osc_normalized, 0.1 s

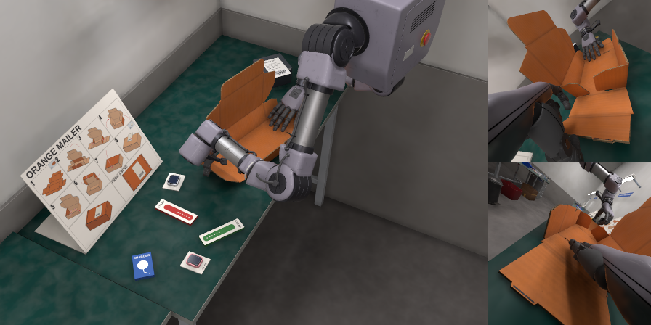R 335 -100 748, 1 19 -98, -4 98 19, 30, tips 55 104 74, 30 143 97, 5 155 100, -20 145 97, -44 122 86. L 361 319 845, 9 -9 -99, -51 85 -12, 29, tips 16 -16 108, 24 -77 110, 5 -44 75, -11 -40 66, -27 -37 60. Base. Camera -524 1213 2112, 45 -54 -71, -77 -64 0

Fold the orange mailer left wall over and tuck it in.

[0.000, 0.000, 0.000, 0.000, 0.000, 0.000, 0.69, 0.000, 0.000, 0.000, 0.000, 0.000, 0.000, 0.000, 0.000, 0.000, 0.000, 0.000, 0.000, 0.000, 0.000, 0.000, -0.004, -0.052, 0.067, -0.023, -0.015, -0.036, 0.43, 0.000, 0.000, 0.000, 0.000, 0.000, 0.000, 0.000, 0.000, 0.000, 0.000, 0.000, 0.000, 0.000, 0.000, 0.000, 0.000, 0.000, 0.000]
